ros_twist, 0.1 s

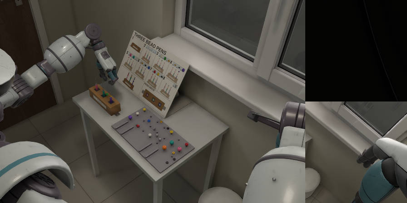R 594 -582 1175, -1 0 -100, 100 0 -1, 119, tips 21 -14 152, 30 130 154, 6 130 155. L 783 309 853, -3 -5 -100, 10 99 -5, 9, tips 24 -38 133, 26 -79 135, 9 -54 93. Base. Camera -16 -640 1823, 57 47 -67, 64 -77 0

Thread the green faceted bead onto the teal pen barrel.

right_twist: {linear: {x: 0.000, y: 0.000, z: 0.000}, angular: {x: 0.00, y: 0.00, z: 0.00}}
right_gripper: {position: 0.119}
right_thumb: {thumb_x: 0.000, thumb_y: 0.000, thumb_z: 0.000}
right_index: {index_x: 0.000, index_y: 0.000, index_z: 0.000}
right_middle: {middle_x: 0.000, middle_y: 0.000, middle_z: 0.000}
left_twist: {linear: {x: -0.028, y: 0.004, z: -0.111}, angular: {x: -0.01, y: -0.07, z: -0.13}}
left_gripper: {position: 0.009}
left_thumb: {thumb_x: 0.000, thumb_y: 0.000, thumb_z: 0.000}
left_index: {index_x: 0.000, index_y: 0.000, index_z: 0.000}
left_middle: {middle_x: 0.000, middle_y: 0.000, middle_z: 0.000}
cmd_vel: {linear: {x: 0.000, y: 0.000}, angular: {z: 0.00}}
